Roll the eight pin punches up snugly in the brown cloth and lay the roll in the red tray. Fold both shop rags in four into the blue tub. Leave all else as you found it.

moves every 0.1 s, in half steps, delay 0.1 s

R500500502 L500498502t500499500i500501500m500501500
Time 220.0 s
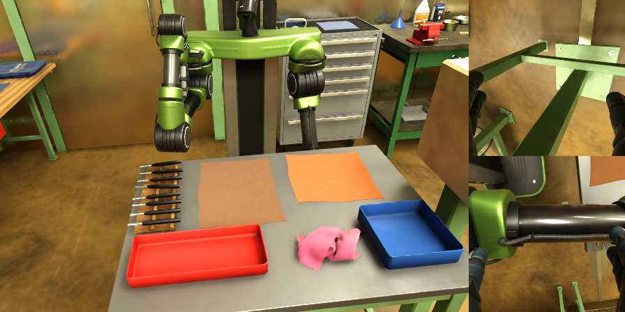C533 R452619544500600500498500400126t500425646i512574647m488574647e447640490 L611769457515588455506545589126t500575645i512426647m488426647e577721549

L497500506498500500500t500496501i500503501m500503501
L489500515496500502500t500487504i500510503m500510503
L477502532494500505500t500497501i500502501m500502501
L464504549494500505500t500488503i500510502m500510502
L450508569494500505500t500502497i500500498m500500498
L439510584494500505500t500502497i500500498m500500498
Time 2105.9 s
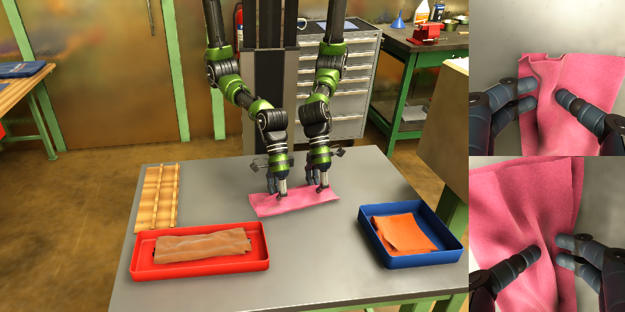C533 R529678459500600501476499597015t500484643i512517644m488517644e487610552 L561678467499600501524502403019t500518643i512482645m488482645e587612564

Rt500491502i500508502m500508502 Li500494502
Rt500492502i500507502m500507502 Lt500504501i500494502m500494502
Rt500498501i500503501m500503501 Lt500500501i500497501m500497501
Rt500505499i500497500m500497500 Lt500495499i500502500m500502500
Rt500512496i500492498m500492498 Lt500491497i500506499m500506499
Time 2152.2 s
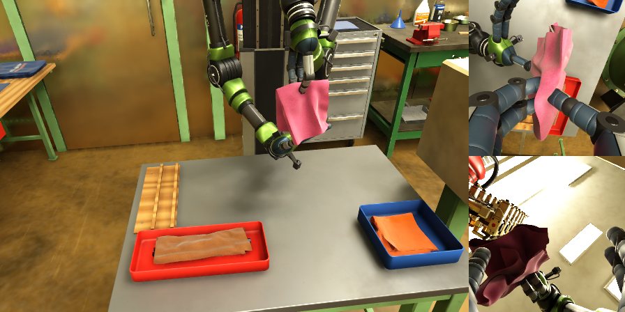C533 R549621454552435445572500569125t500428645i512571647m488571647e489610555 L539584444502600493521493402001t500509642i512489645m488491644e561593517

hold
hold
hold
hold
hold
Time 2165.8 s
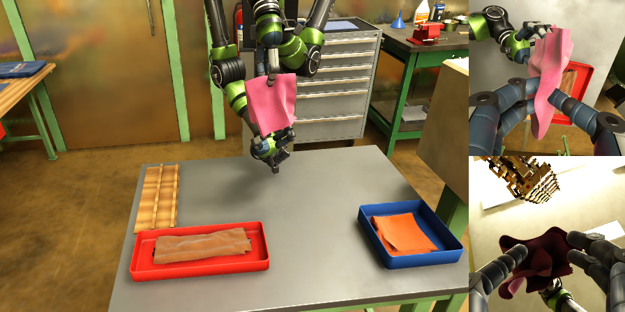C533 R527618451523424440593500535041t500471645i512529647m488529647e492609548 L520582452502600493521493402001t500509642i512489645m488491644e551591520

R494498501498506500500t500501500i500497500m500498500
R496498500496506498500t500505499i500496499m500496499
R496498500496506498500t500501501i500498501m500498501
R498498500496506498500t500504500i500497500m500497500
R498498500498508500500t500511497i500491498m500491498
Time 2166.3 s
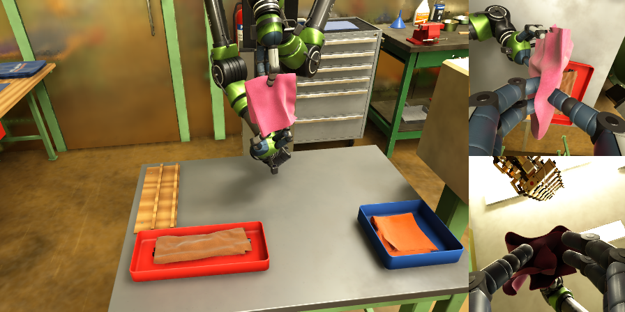C533 R525618450520422440595500532030t500477645i512524646m488524646e494608546 L520582452502600493521493402001t500509642i512489645m488491644e551591520

R498498502498506500500t500502500i500498500m500498500
Rt500508498i500493499m500493499
R500498502498502500500t500495502i500502501m500502501
hold
hold
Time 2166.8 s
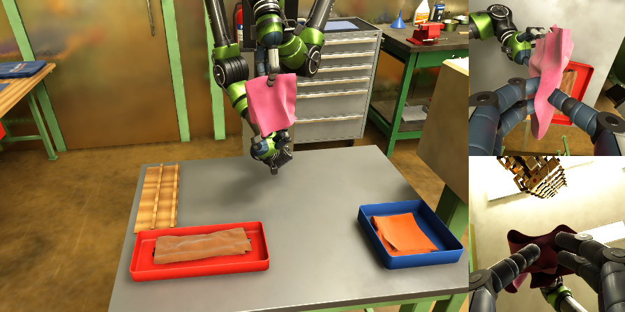C533 R525618450518421441596500528017t500484644i512517646m488517646e495607544 L520582452502600493521493402001t500509642i512489645m488491644e551591520

hold
hold
R502496502
R502492502
R502486504
R502482504
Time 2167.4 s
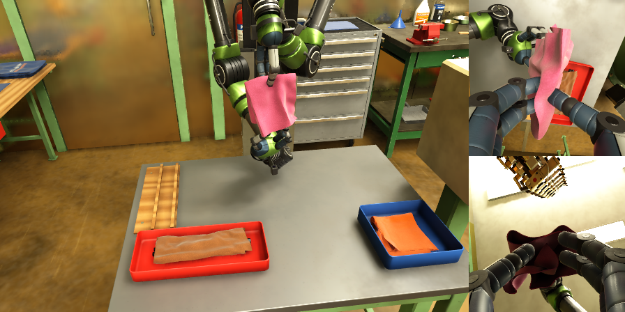C533 R525617450517421441596500528025t500478646i512520646m488520646e495607544 L520582452502600493521493402001t500509642i512489645m488491644e551591520

R502478504
R502474504
R502474504
R502472502
R502474502
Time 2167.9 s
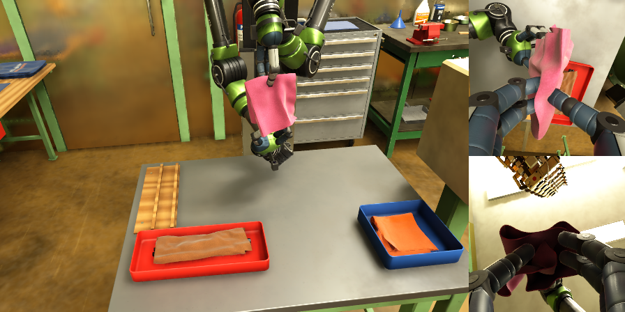C533 R525613450517421441596500528025t500478646i512520646m488520646e493608547 L520582452502600493521493402001t500509642i512489645m488491644e551591520

R502476502
R502482504
R502486502
hold
hold
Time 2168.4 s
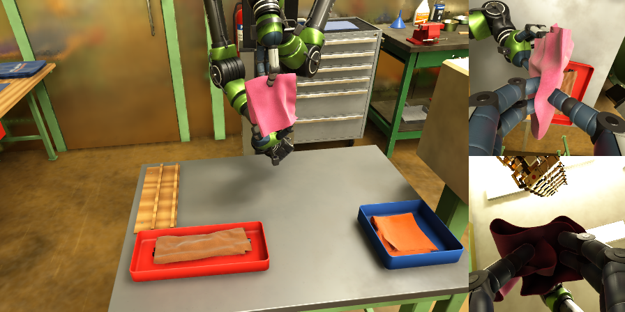C533 R526609450517421441596500528025t500478646i512520646m488520646e491609550 L520582452502600493521493402001t500509642i512489645m488491644e551591520

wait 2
Rt500503499i500499500m500498500
R500498504t500509497i500494498m500494498
Rt500515495i500489497m500489497
Rt500513495i500490497m500490497
Rt500506498i500495499m500495499
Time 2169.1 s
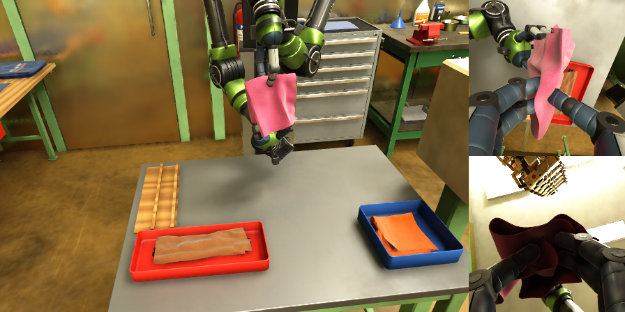C533 R526609450517421441596500528011t500487643i512515645m488515645e491609550 L520582452502600493521493402001t500509642i512489645m488491644e551591520

Rt500500501
Rt500497503i500501502m500501502
R502498504t500497503i500502502m500502502
Rt500495502i500503501m500503501
Rt500494502i500503501m500503501
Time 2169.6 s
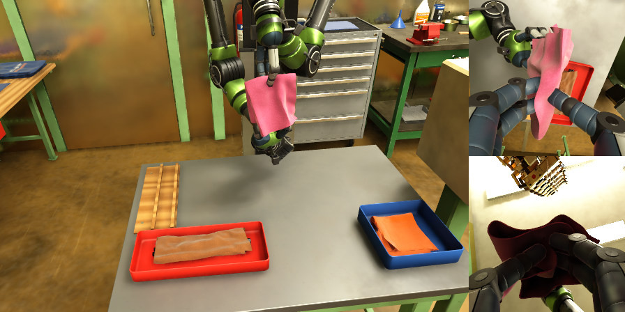C533 R526609450517421441596500528004t500490643i512511645m488511645e491609550 L520582452502600493521493402001t500509642i512489645m488491644e551591520

R500496504i500502501m500503501
Rt500502501i500498501m500498501
Rt500503501i500497501
Rt500504500i500496500m500496500
Rt500505500i500495500m500495500
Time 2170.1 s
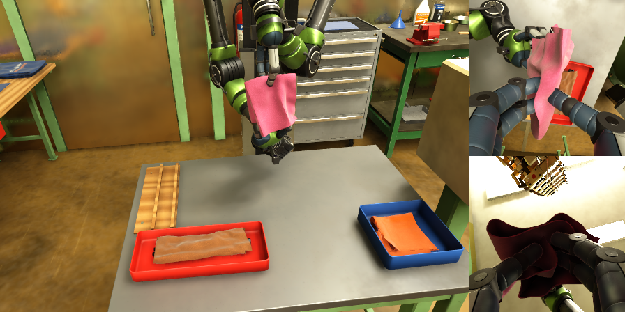C533 R526609450517421441596500528008t500487645i512512647m488512646e491609551 L520582452502600493521493402001t500509642i512489645m488491644e551591520

Rt500505500i500495500
Rt500504500i500495500m500495500
Rt500505500i500495500m500495500
Rt500505500i500495500m500495500
Rt500506500i500494500m500494500
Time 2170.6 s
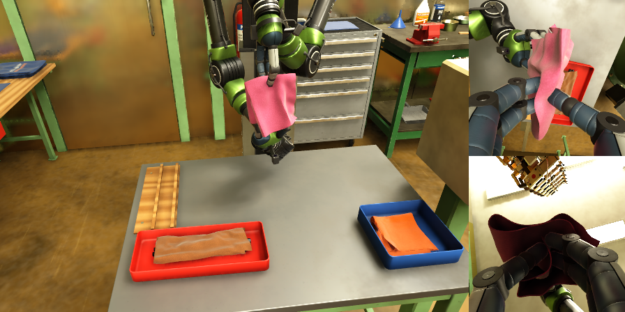C533 R526609450517421441596500528000t500493646i512506647m488507647e491609551 L520582452502600493521493402001t500509642i512489645m488491644e551591520

Rt500506498i500495498m500495498
Rt500516492i500487494m500487494
Rt500524486i500480490m500480490
Rt500526485i500479489m500478489
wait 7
R502500502500494500500
R504500502500488500500
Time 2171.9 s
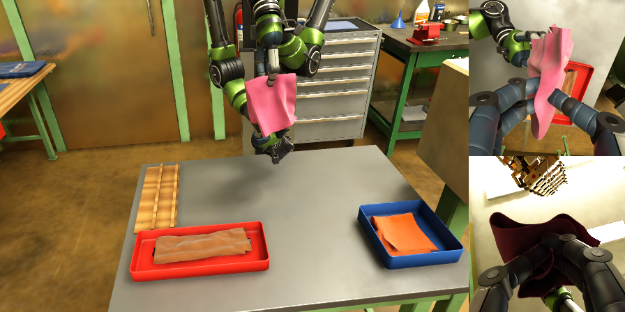C533 R526609450517421441596500528000t500496646i512504647m488505647e491609551 L520582452502600493521493402001t500509642i512489645m488491644e551591520

R506500503502482500500
R508500503502480500500
R510500503502480500500
R512500503500480500500
R512500503500480500500
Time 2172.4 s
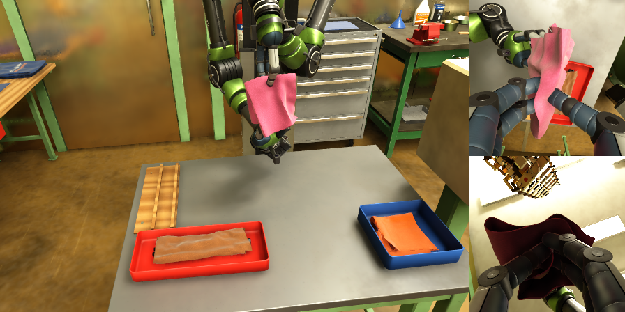C533 R527609451523422442592500538000t500496646i512504647m488505647e489610553 L520582452502600493521493402001t500509642i512489645m488491644e551591520

R514500505500480502500
R514500505502480502500
R514500505502480502500
R512500505502480500500
R510500505500480500500
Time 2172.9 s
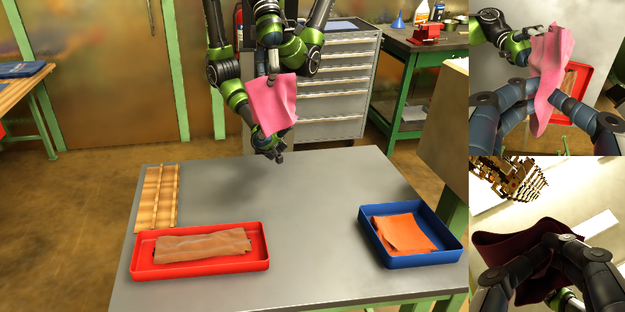C533 R530609451531422446586500550000t500496646i512504647m488504647e487611554 L520582452502600493521493402001t500509642i512489645m488491644e551591520

R511500507500478500500
R511498507500478502500
R511498507500478502500
R513498507502480502500
R513498509502480502500
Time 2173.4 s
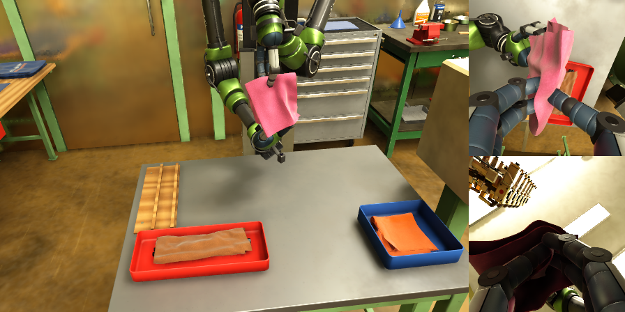C533 R532609452539422451578500562000t500496646i512504647m488504647e486611556 L521582452502600493521493402001t500509642i512489645m488491644e551591520

R511500509502480502500
R509500509500478502500
R509500507500478502500
R506500505500478502500
R506500503500480500500
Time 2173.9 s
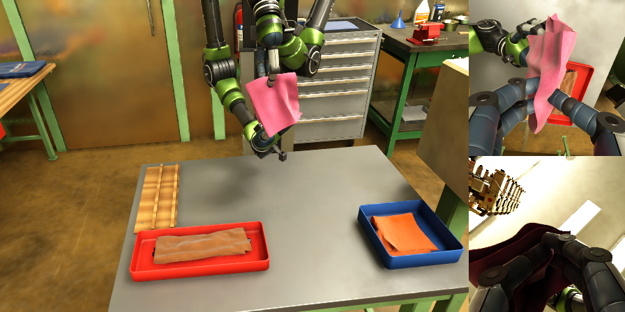C533 R534608453546423456569500573000t500496646i512503647m488504647e484611558 L521582452502600493521493402001t500509642i512489645m488491644e552591520

R504500504500486500500 Lt500485493
hold
R502500504500496502500 Lm500512495
Lt500484492i500515494
hold
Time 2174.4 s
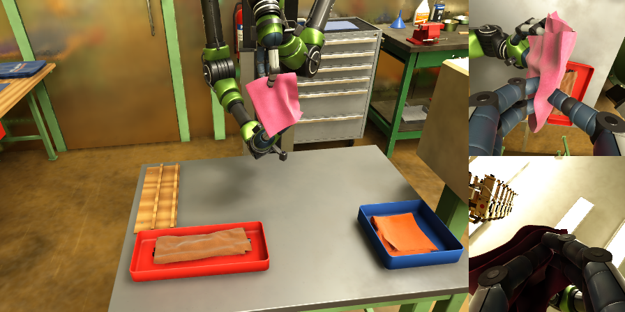C533 R534608453550423461562500579000t500496646i512503647m488504647e483612558 L521582452502600493521493402001t500508642i512489645m488491645e552591520

hold
Lm500513494
hold
Rt500521488i500483491m500482491
R504502504t500508494i500494495m500493495
R505500506t500497498i500503498m500502498
R507498507t500488500i500512500m500511499
R509498509t500492501i500508501m500507500
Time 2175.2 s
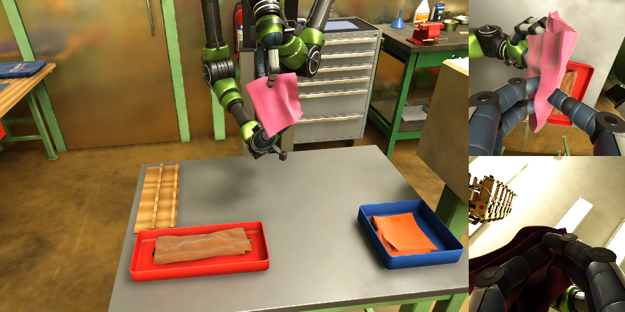C533 R535608453551423461561500579000t500493645i512506646m488506646e483612558 L521582452502600493521493402001t500509643i512489646m488491645e551591520

R509496509t500490501i500510501m500509501
R509494509t500495500i500505500m500505500
R509494509t500498500i500503500m500503500
R511494509t500499500i500501500m500502500
R511496509
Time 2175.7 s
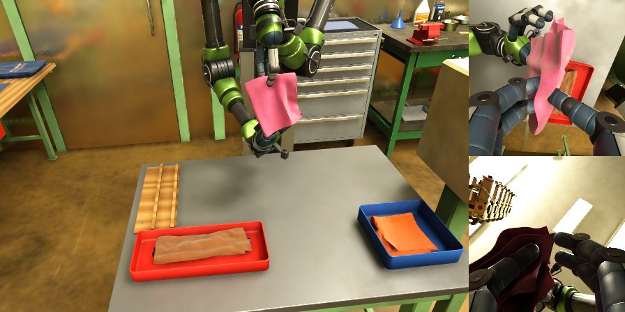C533 R536608455551423461561500579016t500483645i512516647m488516646e483612559 L520582452502600493521493402001t500508642i512489646m488491645e551591520

R513496507t500498500i500501500m500502500
R513496507t500499500
R515496507t500499500i500502500
R517496509t500499500m500501500
R519496508t500498500i500502500m500502500
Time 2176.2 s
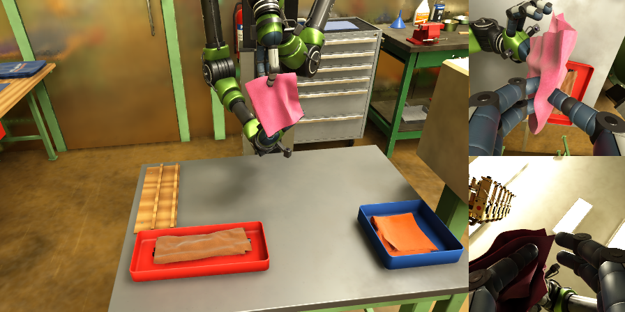C533 R538607456551423461561500579019t500481646i512517647m488518647e483612560 L520582452502600493521493402001t500508642i512489646m488491645e551591520

R519498508t500499500
R519498508t500498500i500502500m500502500
R519500508t500499500
R519502508t500498500i500502500m500502500
R517504509
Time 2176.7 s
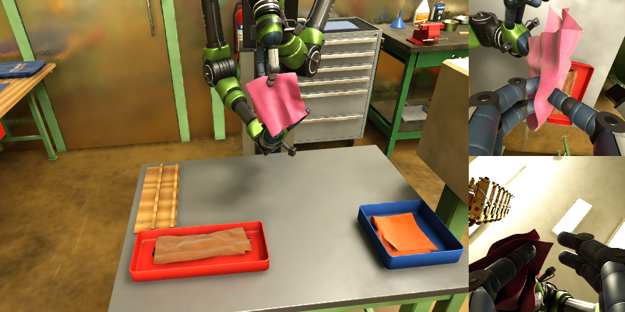C533 R542607457551423461561500579024t500479646i512520647m488520647e484612559 L520582452502600493521493402001t500508642i512489646m488491645e551591520

R517506509t500498500i500502500m500502500
R519508510
R519508510t500498500i500502500m500502500
R517510509
R515512509t500498499i500503500m500503500 Li500516493
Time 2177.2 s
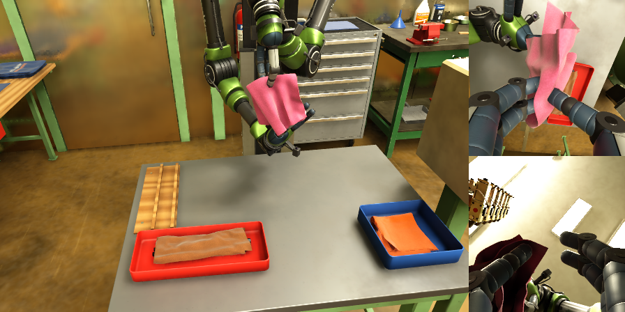C533 R545608459551423461562500579031t500474646i512522647m488522647e485611559 L521582452502600493521493402001t500509642i512489646m488492645e551591520

R513514507500502500500
R513516507500504500500t500497500i500504500m500504500
R513522507t500498500
R511526509500504500500t500497500i500504500m500504500
R511530509500504500500
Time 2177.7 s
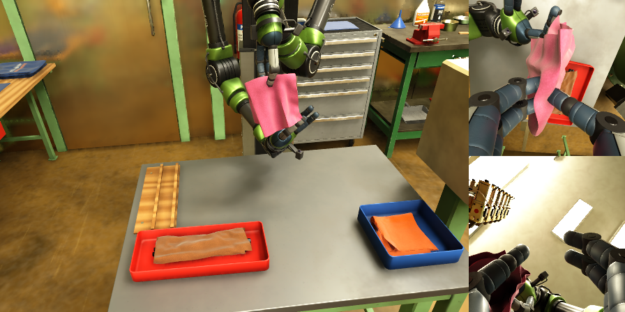C533 R548612460550423460563500578038t500472645i512527647m488527647e487611557 L520582452502600493521493402001t500509642i512489646m488492645e551591520

R511528507500506500500t500496500i500504500m500504500
R509528507500506500500
R506522505500506500500t500496500i500504500m500504500
R506518505
R504512504500504500500
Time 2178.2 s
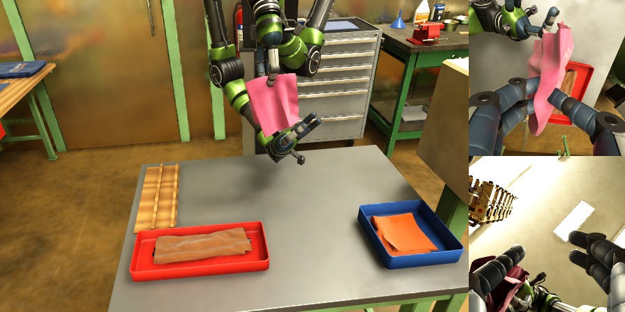C533 R549618460548423458566500575048t500467645i512532647m488532647e491610553 L520582452502600493521493402001t500509642i512489646m488492645e551591520

hold
hold
hold
hold
hold
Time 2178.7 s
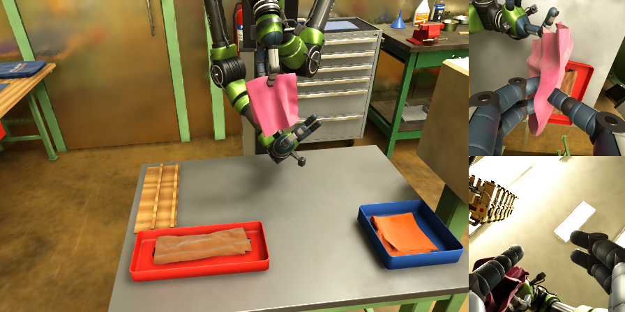C533 R550619461548423457567500574050t500466645i512533647m488533647e492610552 L520582452502600493521493402001t500509642i512489646m488492645e551591520

hold
hold
hold
hold
hold
